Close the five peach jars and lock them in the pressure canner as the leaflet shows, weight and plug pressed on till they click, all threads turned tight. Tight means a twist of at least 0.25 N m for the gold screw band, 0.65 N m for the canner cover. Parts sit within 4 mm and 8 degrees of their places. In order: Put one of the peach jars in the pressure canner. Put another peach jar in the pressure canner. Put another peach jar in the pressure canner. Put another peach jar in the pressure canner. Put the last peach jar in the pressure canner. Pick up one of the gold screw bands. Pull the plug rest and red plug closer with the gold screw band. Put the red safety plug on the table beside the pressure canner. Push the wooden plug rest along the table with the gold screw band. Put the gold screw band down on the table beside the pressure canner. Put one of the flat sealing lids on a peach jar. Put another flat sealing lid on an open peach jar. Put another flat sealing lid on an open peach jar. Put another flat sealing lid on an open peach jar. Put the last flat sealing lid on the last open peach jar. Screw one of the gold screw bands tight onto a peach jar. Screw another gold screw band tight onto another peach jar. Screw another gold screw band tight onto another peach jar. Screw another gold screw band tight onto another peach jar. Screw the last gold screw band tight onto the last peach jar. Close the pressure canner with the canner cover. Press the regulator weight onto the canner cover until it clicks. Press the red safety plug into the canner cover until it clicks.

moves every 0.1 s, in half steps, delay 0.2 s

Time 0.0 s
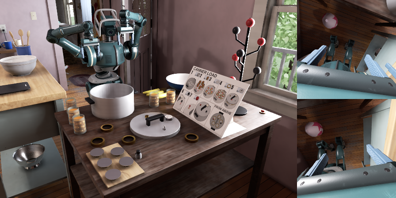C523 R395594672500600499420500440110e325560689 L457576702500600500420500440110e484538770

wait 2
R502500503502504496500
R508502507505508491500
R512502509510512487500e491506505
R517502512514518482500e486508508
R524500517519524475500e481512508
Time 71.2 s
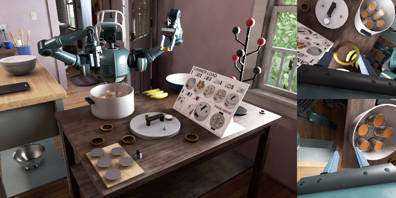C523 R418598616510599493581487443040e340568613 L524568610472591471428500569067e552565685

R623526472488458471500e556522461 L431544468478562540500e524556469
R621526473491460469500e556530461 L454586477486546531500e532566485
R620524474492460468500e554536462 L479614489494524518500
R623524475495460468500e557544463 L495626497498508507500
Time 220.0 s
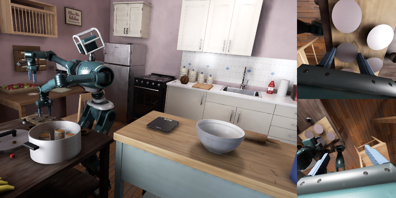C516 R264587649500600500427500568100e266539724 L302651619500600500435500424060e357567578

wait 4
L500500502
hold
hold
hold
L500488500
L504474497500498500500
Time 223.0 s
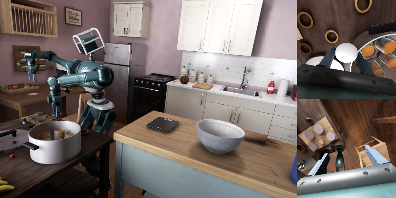C516 R264587649500600500427500568100e266540724 L364615540500600501568501426060e436546548

L546522434500468500500e521508505
L525536464500482500500
L508526485
L501512496
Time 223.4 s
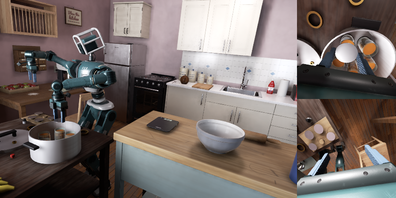C516 R264587649500600500427500568100e266539724 L376618523500600501586501448060e444549550

hold
hold
hold
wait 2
L498498502
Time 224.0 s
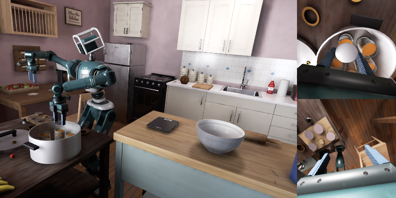C516 R264587649500600500427500568100e266539724 L376620522500600500586500450060e444550550

hold
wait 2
L500520500
L498540500
L498542500
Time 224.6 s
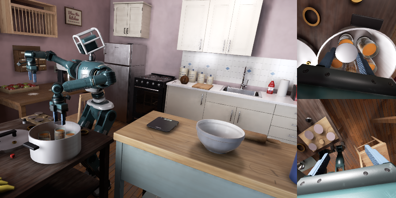C516 R264587649500600500427500568100e266539724 L376620522500600500586500449060e444550550

L498534500
L498526500
L500520500
L500512500
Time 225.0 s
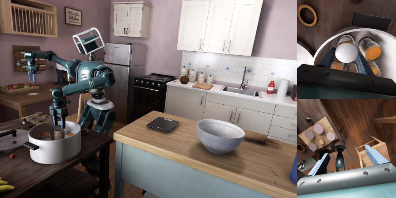C516 R264587649500600500427500568100e266539724 L376628522500600500586500449060e442552549

hold
hold
L500502502500500500510
hold
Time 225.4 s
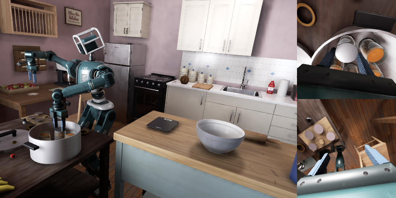C516 R264587649500600500427500568100e266539724 L375631522500600500586500450060e442553549

hold
hold
L500482498
L500454498
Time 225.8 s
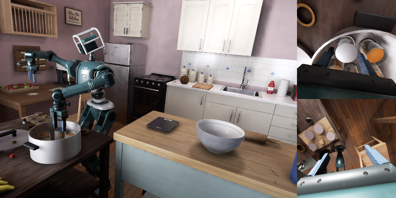C516 R264587649500600500427500568100e266539724 L375631522500600500586500450070e442553549

L493426507500498500506
L481406521502496500500
L460420543504492497500e480464501
L438462568504488497500e452468493
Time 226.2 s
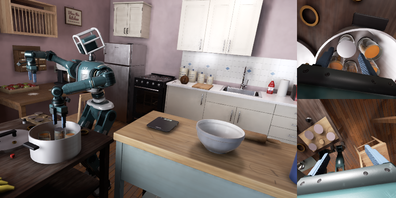C516 R264587649500600500427500568100e266539724 L375622523500600500587500450073e443551549

L424500585505486495500e438478490
L419516590506486497500e427484489
L419522590506486499500
L419524590508484499500
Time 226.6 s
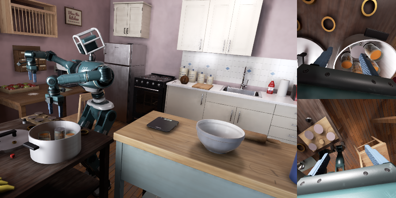C516 R264587649500600500427500568100e266539724 L364612536502600503590500457076e435545549

L419524590508484499500
L419524590508484499500
L419524592506484499500
L419522590506486499500e403502517
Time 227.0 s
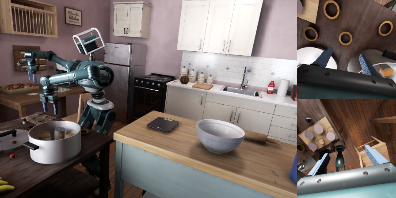C516 R264587649500600500427500568100e266539724 L346617555503600508594500467076e417544547

L419522590506486499500
L419524590506484499500
L419524590508484499500
L419522588508484501500
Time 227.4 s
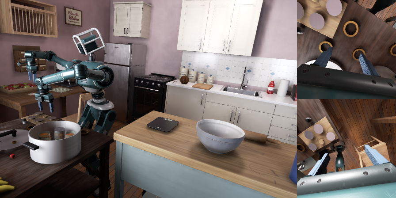C516 R264587649500600500427500568100e266540724 L329622574503599512598500478076e397545551

L417522590506486501500
L417522590506486501500
L419522590506484501500
L419522588506484501500
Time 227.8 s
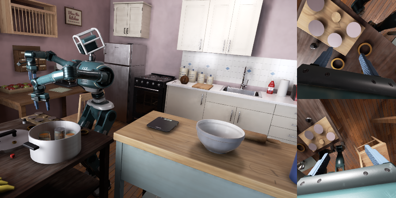C516 R264587649500600500427500568100e266539724 L312627594502598518599500489076e377550559

L419522588506486501500
L419522588506486501500
L429520578504486501500
L446516559504490501500
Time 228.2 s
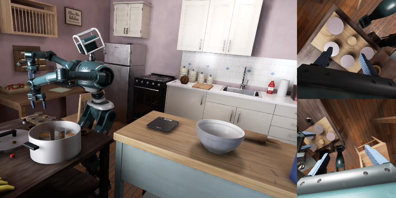C516 R264587649500600500427500568100e266539724 L294632613500597523600500500076e361557573

L465510536502494502500
hold
L496500501
hold
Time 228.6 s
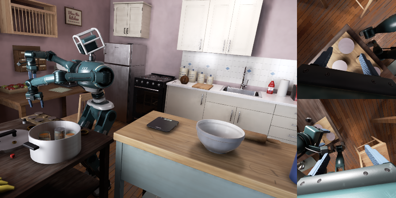C516 R264587649500600500427500568100e266539724 L283635626499597526600499508076e351563587

hold
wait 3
L502500498
hold
hold
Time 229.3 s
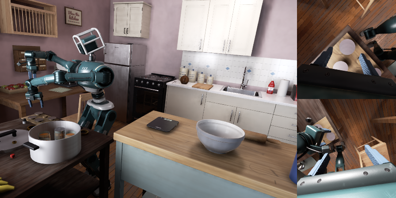C516 R264587649500600500427500568100e266540724 L282635627498597525600500508076e351563587

hold
L503528508
L504554514
L505564517
L502556516
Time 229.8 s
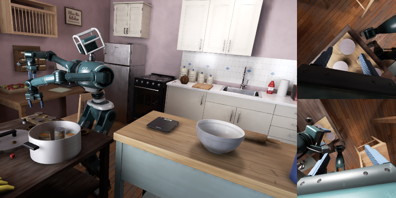C516 R264587649500600500427500568100e266539724 L283637627498597525600500508076e351564587

L502542512
L499524506
L500510502
hold
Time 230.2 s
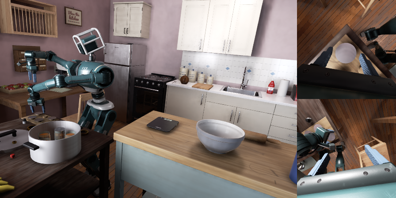C516 R264587649500600500427500568100e266540724 L283649630498597525600500508076e350571591

hold
L500500500500500500475
L500500500
hold
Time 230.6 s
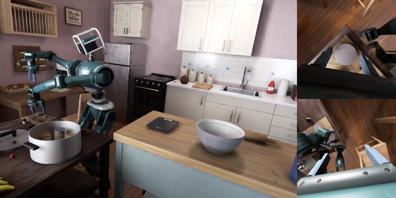C516 R264587649500600500427500568100e266540724 L283650630498597525600500508076e350572591

hold
hold
hold
hold
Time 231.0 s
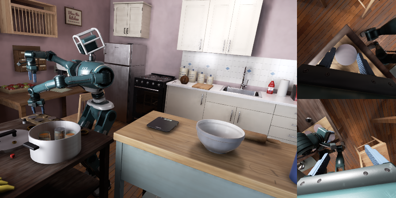C516 R264587649500600500427500568100e266540724 L283650630498597525600500508059e350572591

hold
L500488500
L502472498
L508456487500498500500
L520450471502494500500
L537454440502490500500
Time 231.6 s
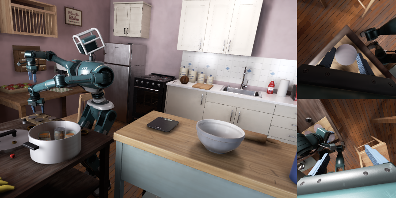C516 R264587649500600500427500568100e266540724 L283648630498597525600500508059e350570590

L555466412500488500500
L563472399500486500500e568454415
L565474397502486498500
L565472397500486498500
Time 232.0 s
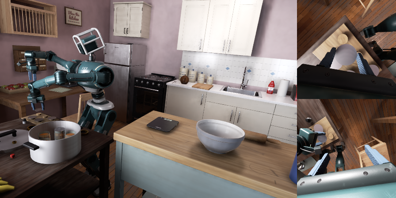C516 R264587649500600500427500568100e266540724 L291638618496597525599501515059e358561576

L567474396500486498500
L565474397500486500500
L565474397500486500500
L565474397500486498500
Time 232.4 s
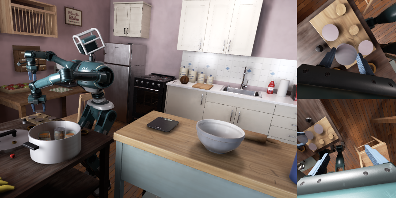C516 R264587649500600500427500568100e266540724 L304633596493597525597500525059e375554561

L565474399500486498500
L565474397500486500500
L565474397500486500500
L565474397500484498500
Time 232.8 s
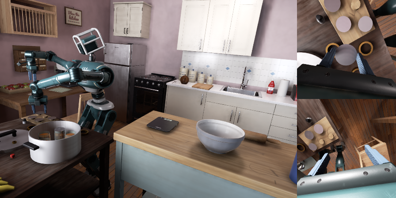C516 R264587649500600500427500568100e266540724 L318627574491597524594500535059e394550551

L565474397500484498500
L565474397500486500500
L565472397500486500500
L565472397500486498500e546494499
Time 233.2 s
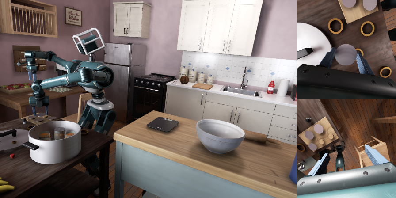C516 R264587649500600500427500568100e266540724 L332621552488597523589500546059e411549547

L563474397498486498500e536494500
L563474397498486500500e531496501
L565478397500484500500
L563492401500486500500
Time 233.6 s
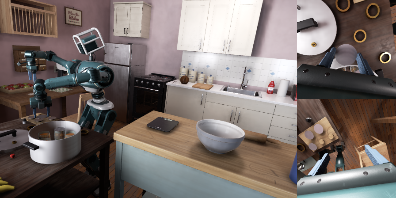C516 R264587649500600500427500568100e266539724 L345615530486597522584500555059e421549546

L557512412500488498500
L536534444498492498500
L513548478
L501536496
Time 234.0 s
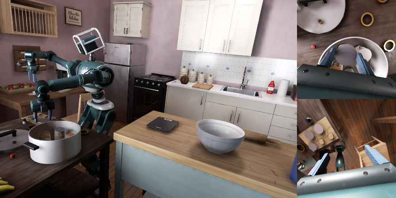C516 R264587649500600500427500568100e266540724 L359613509483596521578500563059e424551546

hold
hold
L500500500
L500504500
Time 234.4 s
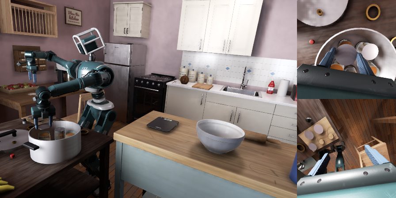C516 R264587649500600500427500568100e266539724 L360620506484597520577500564059e423554546

L497520505
L491538509
L491540509
L495534507
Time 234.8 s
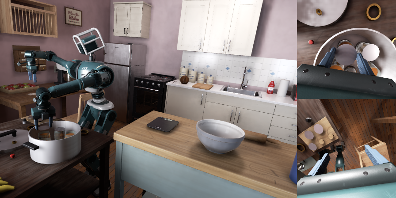C516 R264587649500600500427500568100e266539724 L360623507484597520577500564059e423555546

L498526502
L500522502
L500512500
hold
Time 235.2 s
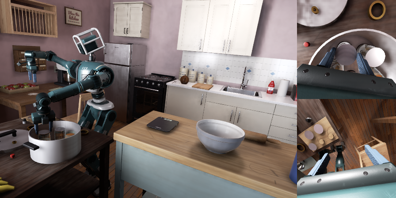C516 R264587649500600500427500568100e266539724 L359630508483597520577500564059e422558545

hold
L500504502
L500502502502500500511
L500500502
hold
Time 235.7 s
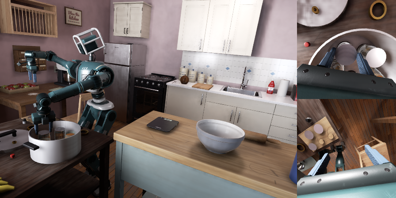C516 R264587649500600500427500568100e266539724 L359630508483597519577501564059e422558545

L500500500
L500494500
L500468500
L498438502500500500506
